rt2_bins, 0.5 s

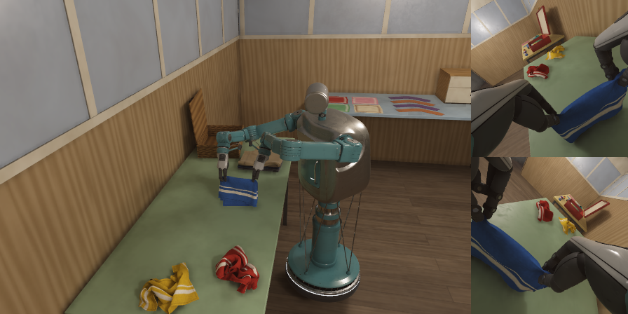R 610 -77 147, 0 0 -100, 50 86 0, 0, tips 16 33 124, 22 48 125, 4 48 126. L 472 1 157, 21 -12 -97, -50 -87 0, 0, tips 16 -37 125, 17 -51 126, 6 -45 63. Base. Camera 1053 1473 1040, -28 -86 -43, -94 33 -3

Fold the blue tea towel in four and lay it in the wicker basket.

0 138 125 155 131 123 110 255 128 128 128 128 128 128 128 128 128 144 134 156 131 124 111 255 128 128 128 128 128 128 128 128 128 128 128 128
